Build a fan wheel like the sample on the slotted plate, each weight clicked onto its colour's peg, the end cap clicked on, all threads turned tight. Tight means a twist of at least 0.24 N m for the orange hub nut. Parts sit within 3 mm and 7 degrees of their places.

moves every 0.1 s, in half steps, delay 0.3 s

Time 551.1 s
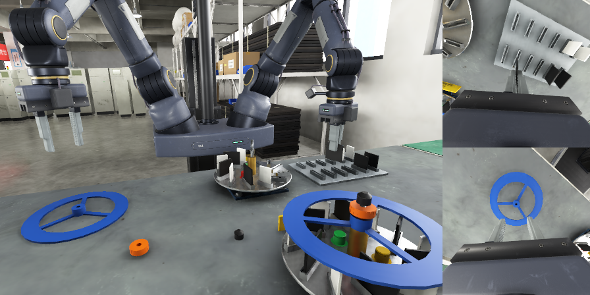C517 R416534375500600500559500581047e416431440 L576552413500600500581500559003e579436469

L376498448499436502500e426510446
L388500454499442502500e430514454
L424498469500462500500e450510470
L455498484500478500500
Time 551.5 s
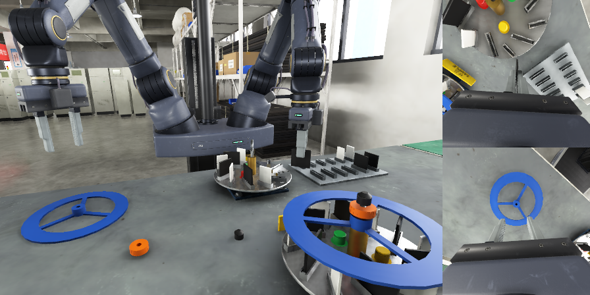C517 R416534375500600500559500581047e416431440 L549552401500600500545500589003e564436456

L486498495499490502500
L497500501
L503506502
L502512501
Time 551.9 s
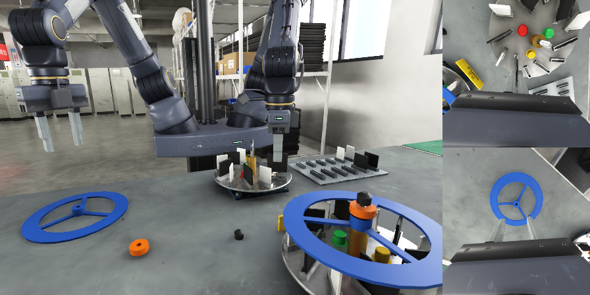C517 R416534375500600500559500581047e416431440 L534552395500600501522499598003e552438449

hold
hold
hold
hold
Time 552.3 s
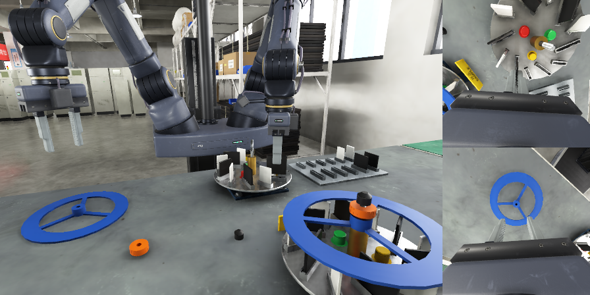C517 R416534375500600500559500581047e416431440 L534553395500600500521500598003e552439448

hold
L501500503
L499504502
L498508503
L499508502
L501510503
L502510501
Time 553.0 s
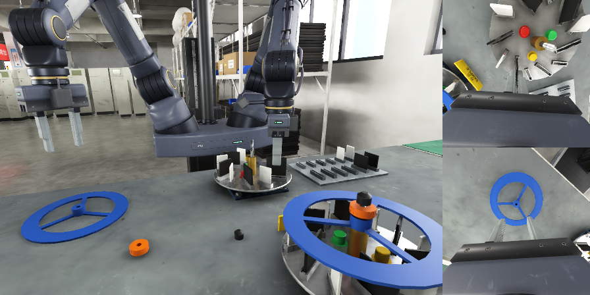C517 R416534375500600500559500581047e416431440 L534554395500600500521500598003e552439447

L501512503
L501510503
hold
L502502501
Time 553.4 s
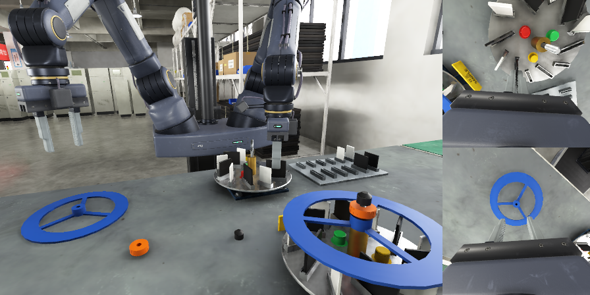C517 R416534375500600500559500581047e416431440 L534557395500600500521500598003e551441446

hold
hold
L501498503498500499516
hold
L501498503500500500500
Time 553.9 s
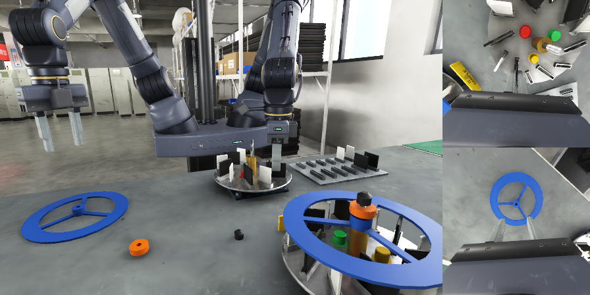C517 R416534375500600500559500581047e416431440 L534558395500600500521500598003e551441445

hold
hold
hold
hold
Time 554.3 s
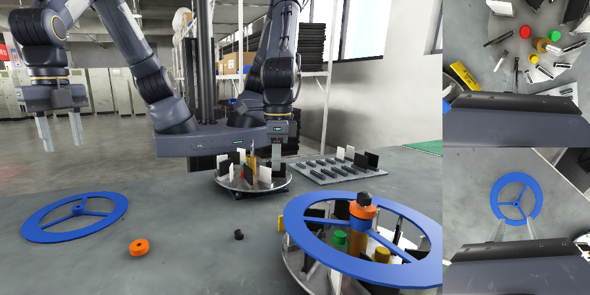C517 R416534375500600500559500581047e416431440 L534557395500600500521500598017e551441445

hold
L502492501
L502480501
L503466502
L504458505500502500500
L519462511500508500500
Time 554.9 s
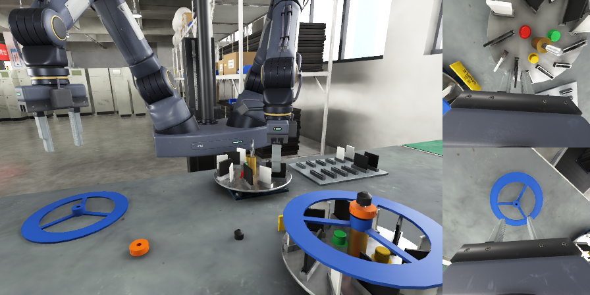C517 R416534374500600500559500581047e416431440 L534557395500600500521500598019e551440446

L547480520500520500500
L579494533500532500500
L606498544500544500500
L622498553500552500500
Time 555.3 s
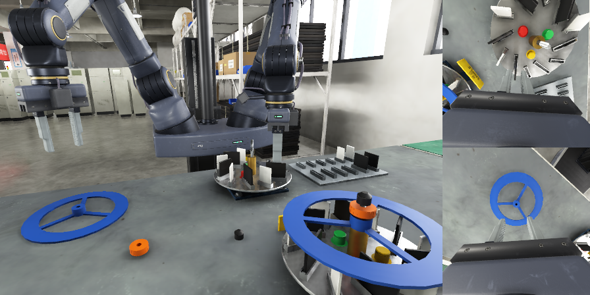C517 R416534375500600500559500581047e416431440 L536549396500600500525500597019e555437451

L629498556500556500500
L629500556500556500500
L632500555500556500500
L628500554500556500500
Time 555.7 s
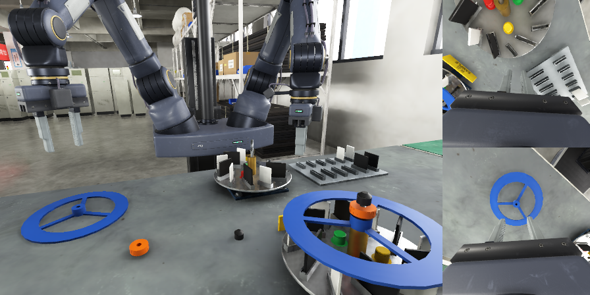C517 R416534375500600500559500581047e416431440 L558549405500600500554500584019e569435461

L631500557501558498500
L618498550501554498500
L609498546500548500500
L583498535500536500500
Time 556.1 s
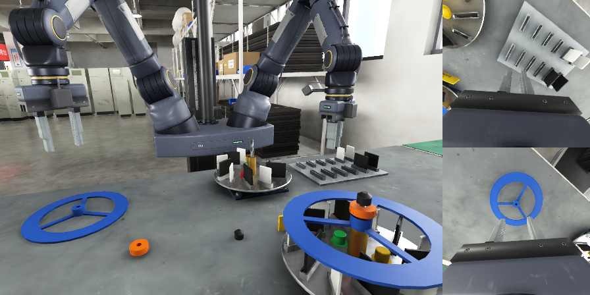C517 R416534375500600500559500581047e416431440 L584549416499600500582501557019e580436472

L553500522498524499500
L520508509
L505522503501504498500
L499532502e516516484
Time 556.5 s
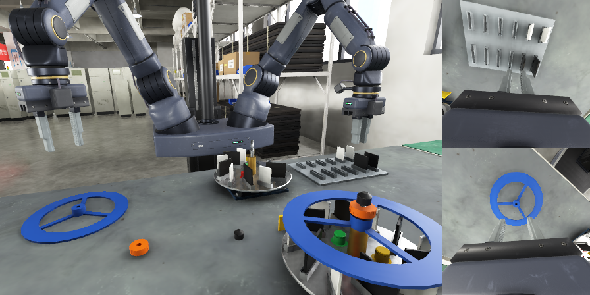C517 R416534375500600500559500581047e416431440 L604549424499600500595501530019e586437478

L500532500
L499522502
L499510502
hold
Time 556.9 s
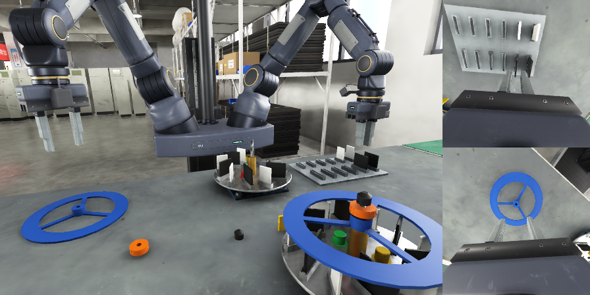C517 R416534375500600500559500581047e416431440 L606553424500600500596500527019e588439477

hold
L499506502
L498516499
L498528499
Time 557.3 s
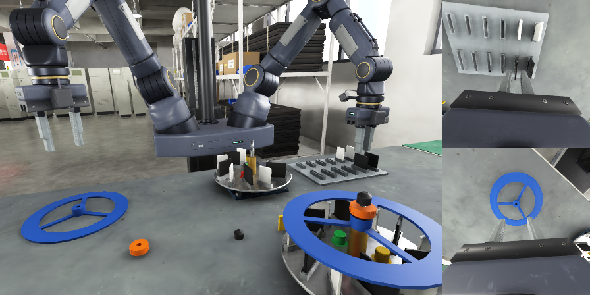C517 R416534375500600500559500581047e416431440 L606556424500600500596500527019e589440475

L500532500
L501528503
L501518503498500499481
L499508502
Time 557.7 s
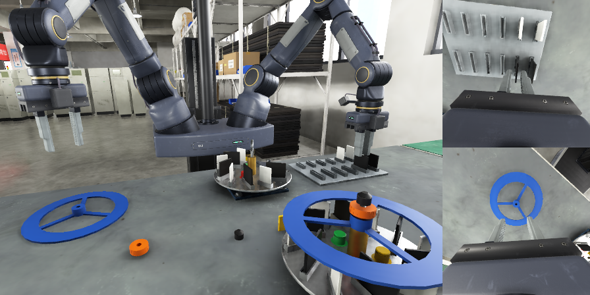C517 R416534375500600500559500581047e416431440 L606560424500600500596500527019e590442473

hold
hold
hold
hold
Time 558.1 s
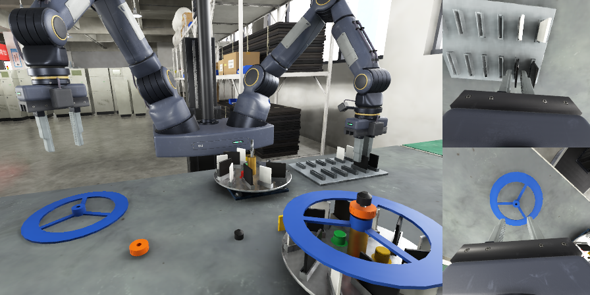C517 R416534375500600500559500581047e416431440 L606564424501600500596500527019e591444471

L499496502
L499486502
L499470502
L499448502
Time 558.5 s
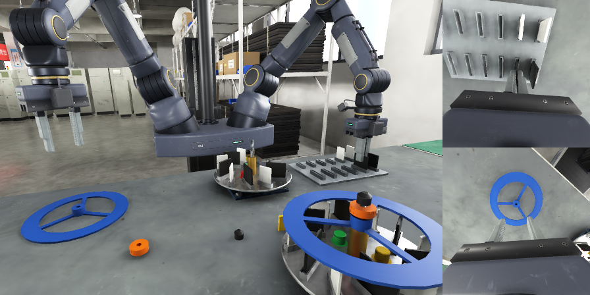C517 R416534375500600500559500581047e416431440 L606564424501600500596499527003e591444471

L493434503
L471448504
L441474505
L404492504
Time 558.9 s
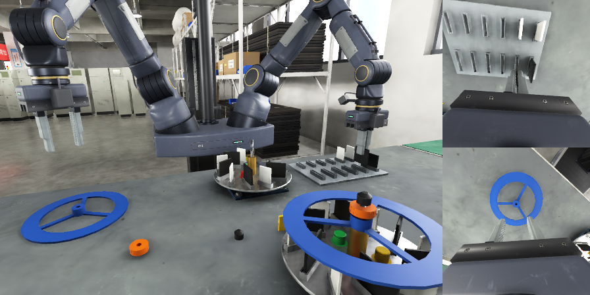C517 R416534375500600500559500581047e416431440 L605555424501600500596499527003e588439476

L377498502499498502500
L360500505
L355500506502498501500
L353498508502498501500
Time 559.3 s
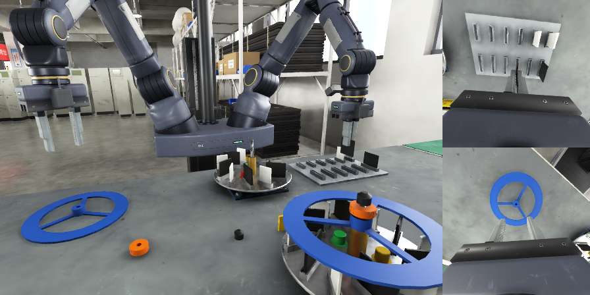C517 R416534375500600500559500581047e416431440 L592551425501600500596499527003e584436478

L355498506
L352500507499498502500
L357500506
L369500506e448500456
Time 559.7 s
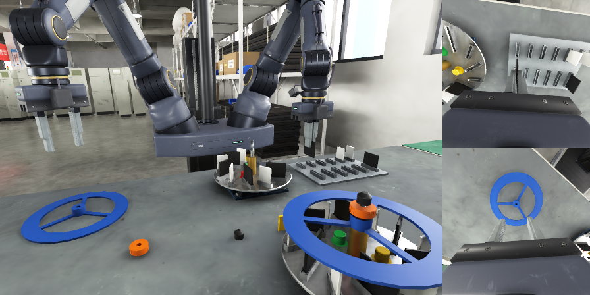C517 R416534375500600500559500581047e416431440 L562551425500600500596499529003e575432474

L383498507500498500500e450502460
L422500504
L459500503501498503500
L484500501
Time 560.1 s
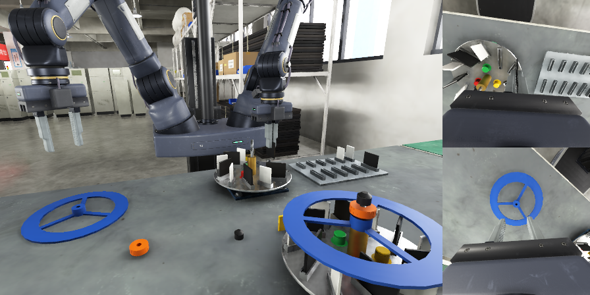C517 R416534375500600500559500581047e416431440 L534552426501600500596499530003e564431466

hold
L502504501
L502510501
L502510501
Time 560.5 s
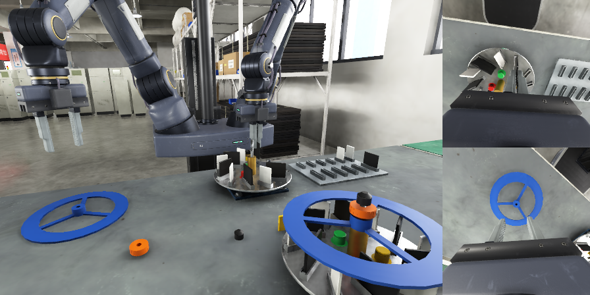C517 R416534375500600500559500581047e416431440 L525552427500600500595500531003e559431462

L501504503
hold
hold
hold
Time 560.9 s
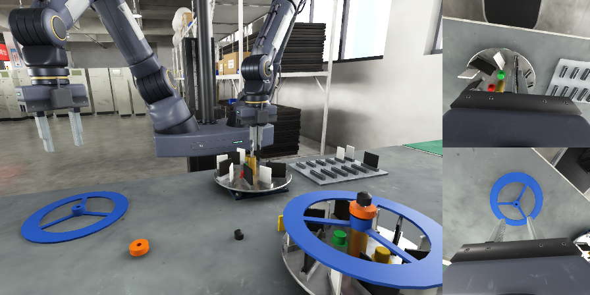C517 R416534375500600500559500581047e416431440 L525553426500600500595500531003e558432460

L500502500
L497504501
L499508502
L501510503
L502512501
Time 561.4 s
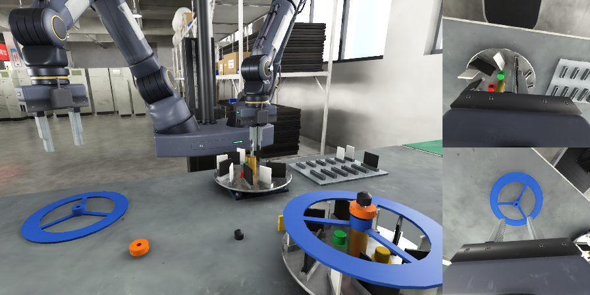C517 R416534375500600500559500581047e416431440 L525554426500600500595500531003e558432460

L502512501
L501512503
L501508503
hold
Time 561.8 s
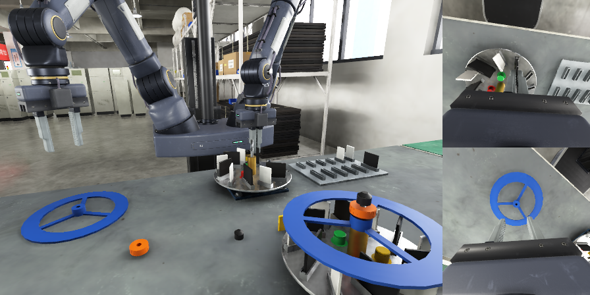C517 R416534375500600500559500581047e416431440 L525556426500600500595500531003e557433458

hold
hold
L501500503500502500516
L501498503
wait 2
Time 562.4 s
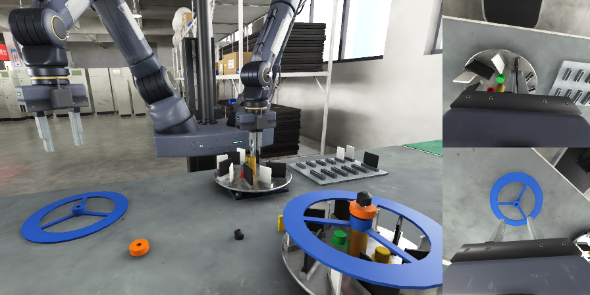C517 R416534375500600500559500581047e416431440 L525557426500600500595500531003e556434457

hold
hold
hold
hold
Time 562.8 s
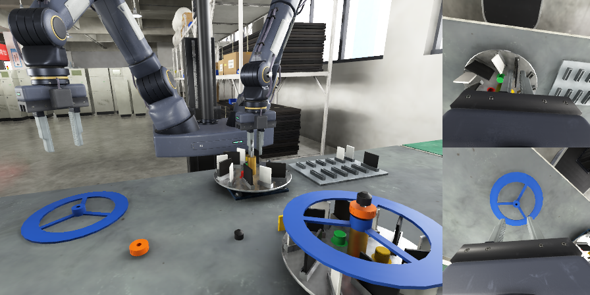C517 R416534375500600500559500581047e416431440 L525557426500600500595500530019e556434457

L502492501
L502478501
L501466503
L501460503
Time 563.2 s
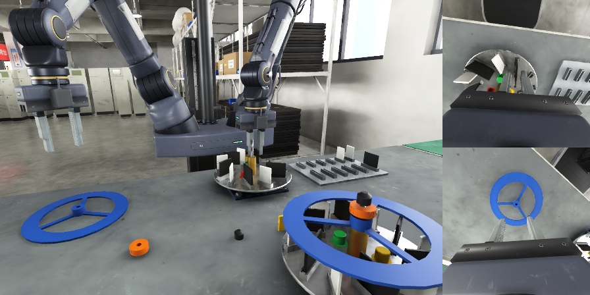C517 R416534375500600500559500581047e416431440 L525557426500600500595500530019e556434457

L509464504
L526480508
L555494516
L591500524
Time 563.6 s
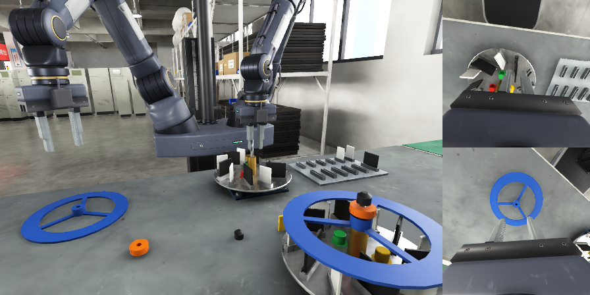C517 R416534375500600500559500581047e416431440 L525551426500600500595500530019e559431463

L620500530
L634500535498502499500
L639500535
L640500536
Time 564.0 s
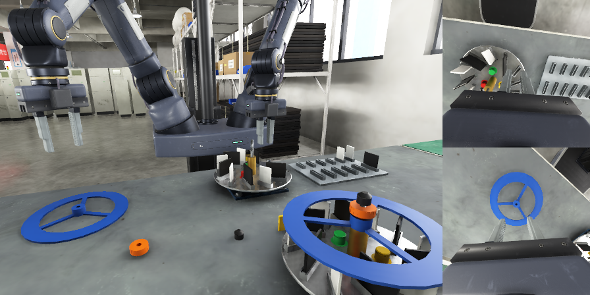C517 R416534374500600500559500581047e416431440 L536549429500600500595500530019e565430469

L643498536501502498500
L640498536
L639498535
L628500533500502500500
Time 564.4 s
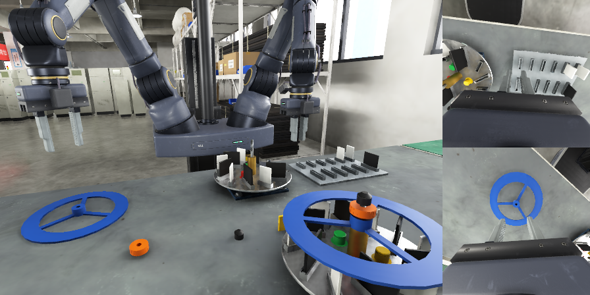C517 R416534375500600500559500581047e416431440 L564549436500600499596500529019e574429483

L604500526
L566500517
L529506508
L510520502
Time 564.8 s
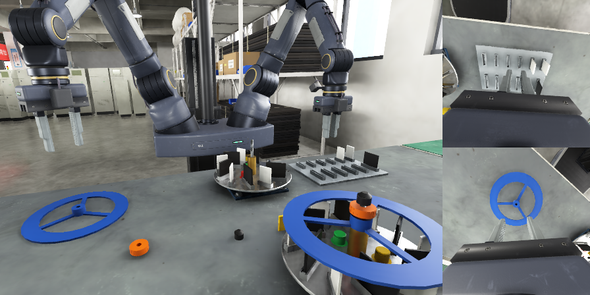C517 R416534375500600500559500581047e416431440 L591549443500600500596500528019e578430490

L502530501
L499532502
L498524503
hold
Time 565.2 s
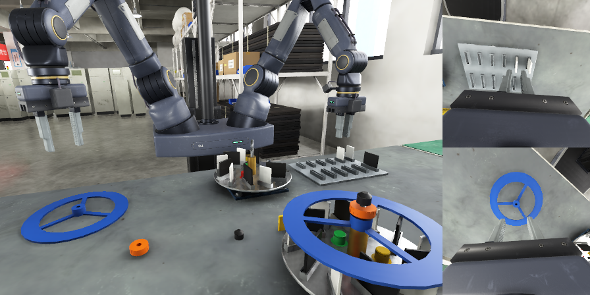C517 R416534375500600500559500581047e416431440 L600551445500600500596500527019e581431490

hold
L500498500
hold
L500504500
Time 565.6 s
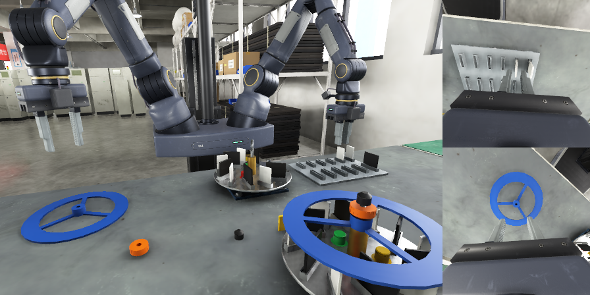C517 R416534375500600500559500581047e416431440 L600556445500600500596500527019e583433486

L499512502
L499522502
L499530502
L500530500
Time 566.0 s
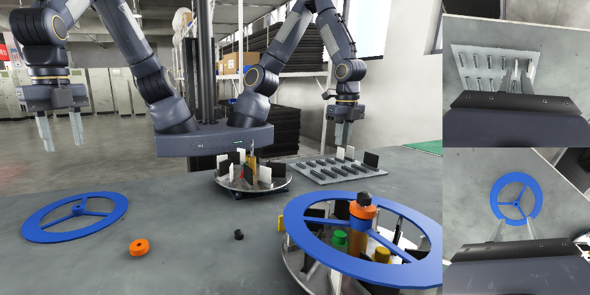C517 R416534375500600500559500581047e416431440 L600557445500600500596500527019e583433486

L499524502
L501514503500500500481
hold
hold
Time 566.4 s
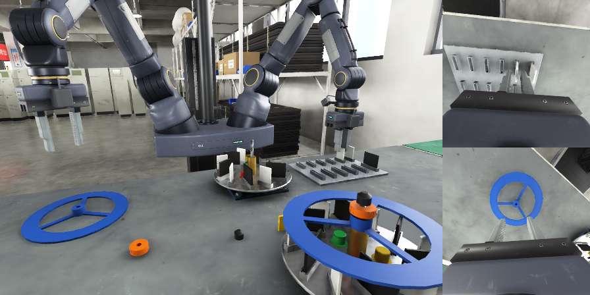C517 R416534375500600500559500581047e416431440 L600563445500600500596500527019e586436481

hold
hold
hold
L499494502
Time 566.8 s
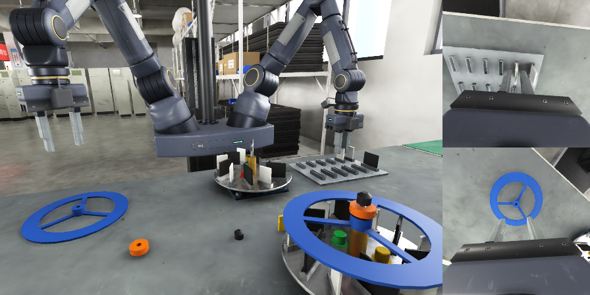C517 R416534375500600500559500581047e416431440 L600564445500600500596500527004e587437480

L499482502
L499464502
L499444502
L491440496500506500500
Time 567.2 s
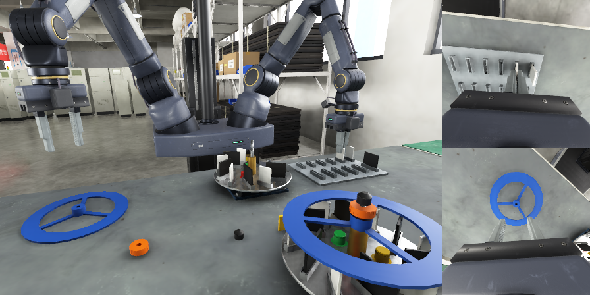C517 R416534375500600500559500581047e416431440 L600563445500600500596500527003e587437480

L475456483500520500500
L451480466500538500500
L423494446500558500500
L401498432500572500500
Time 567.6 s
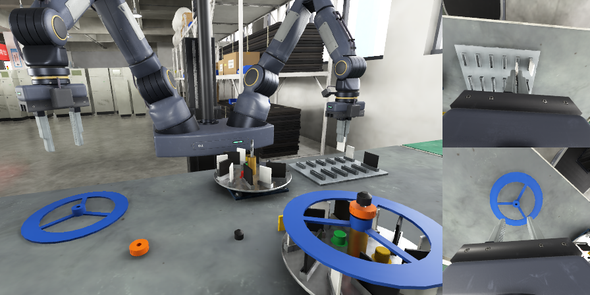C517 R416534375500600500559500581047e416431440 L599553444500600500597500524003e582432487

L392500425500580500500
L388500423499584502500
L390498424499582502500e498522433
L388498423499584502500e495526426
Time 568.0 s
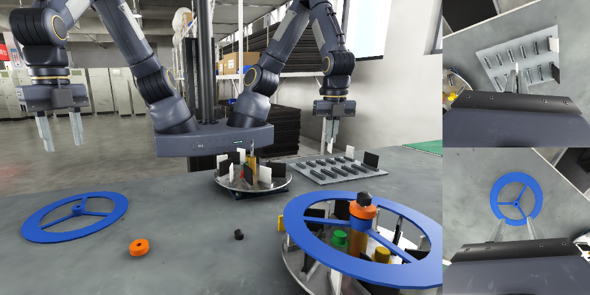C517 R416534375500600500559500581047e416431440 L583552432500600500598500482003e580432483

L390498424500584500500e489530422
L395500427500578500500
L406500435497570501500
L429500451497552501500
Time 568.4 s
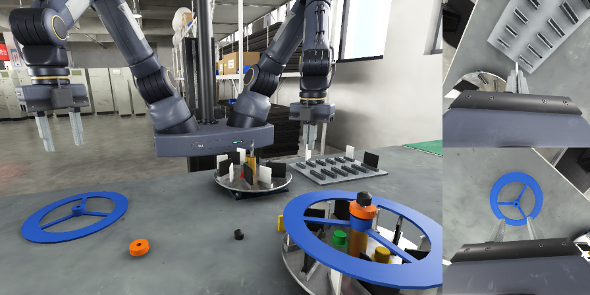C517 R416534375500600500559500581047e416431440 L557551414500600501566500425003e578438465

L458498473499532502500
L482498490499514502500
hold
L502502501500500500500
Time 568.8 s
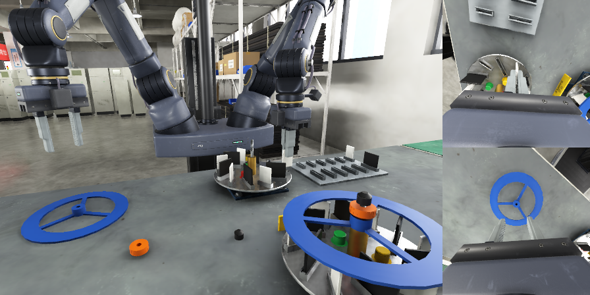C517 R416534374500600500559500581047e416431440 L543552404500600500534500406003e575442455

L502508501
L501512503
hold
hold
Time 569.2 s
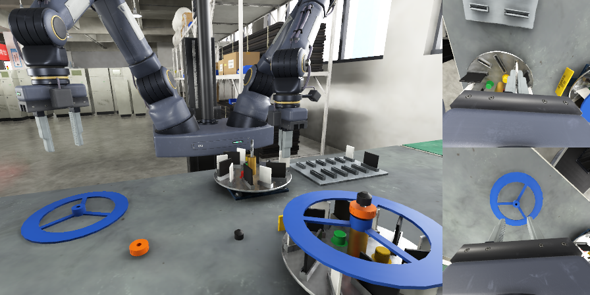C517 R416534375500600500559500581047e416431440 L541552403500600500530500405003e575443453

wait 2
L499502502
L496506502
L496510502
L499510502
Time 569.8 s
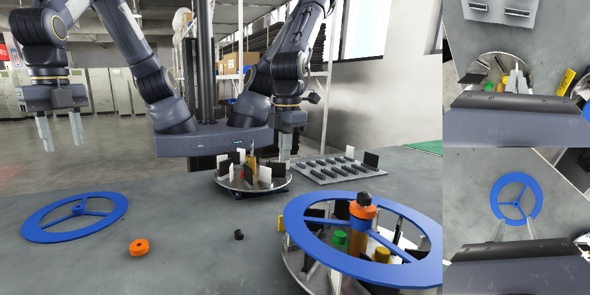C517 R416534375500600500559500581047e416431440 L541553403500600500530500405003e575444452

L502510501
L502510501
L501512503
L501508503
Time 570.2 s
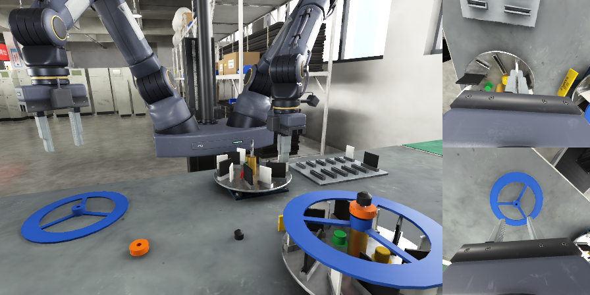C517 R416534375500600500559500581047e416431440 L541555403500600500531500405003e574445451

hold
hold
L501500503500500500516
hold
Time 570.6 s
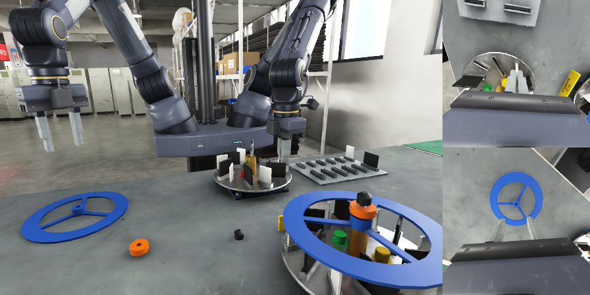C517 R416534375500600500559500581047e416431440 L541557403500600500530500405003e574445450

L502498501
hold
hold
hold
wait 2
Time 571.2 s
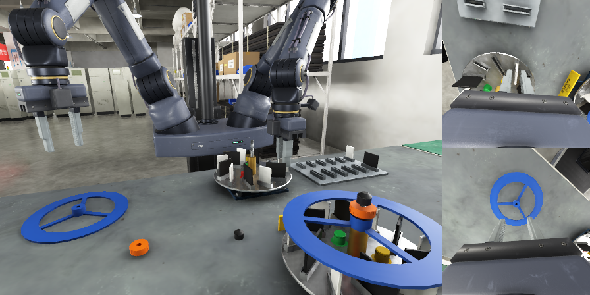C517 R416534375500600500559500581047e416431440 L541557403500600500530500405019e574445450

L501494503
L501482503
L502468504
L504458505500498500500
L518460513500488500500
L543476530500472500500
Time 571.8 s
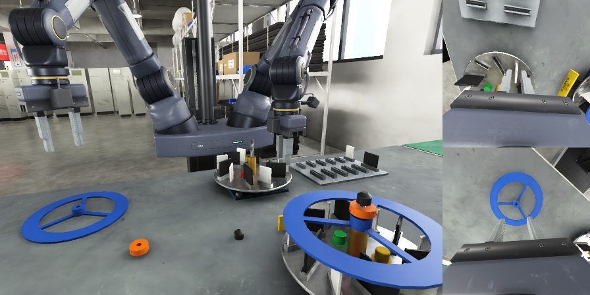C517 R416534375500600500559500581047e416431440 L541555403500600500531500405019e574445451

L572494547500454500500
L598500566500438500500
L613500576500428500500
L621498582500422500500
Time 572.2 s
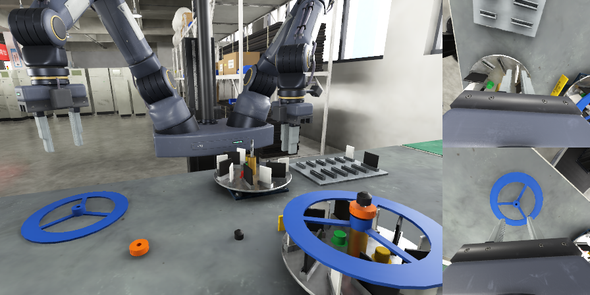C517 R416534375500600500559500581047e416431440 L547549407500600500543500410019e576440457

L619498578500424500500
L619500578500424500500
L621500579500422500500
L619498580501422498500
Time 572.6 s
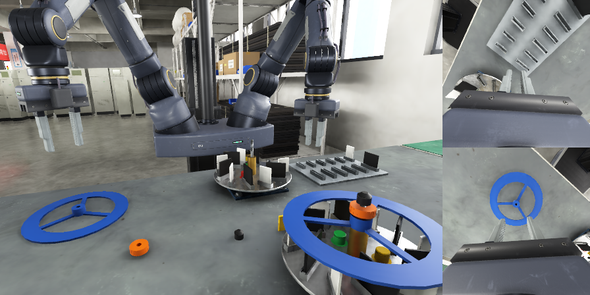C517 R416534375500600500559500581047e416431440 L572549423500600500585500447019e580434477

L615498577501426498500
L603500569500434500500
L587500558500446500500
L553500536501466498500
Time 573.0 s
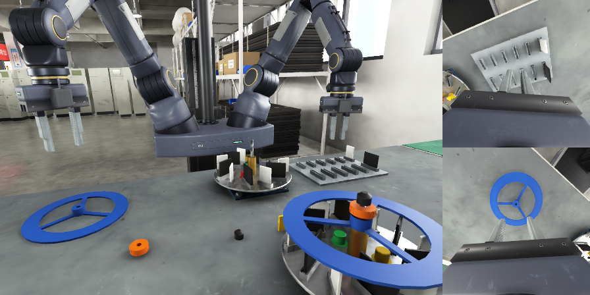C517 R416534375500600500559500581047e416431440 L594549437500600500600500493019e581432486

L525504517501482498500
L508520506
L503532502
L499532502
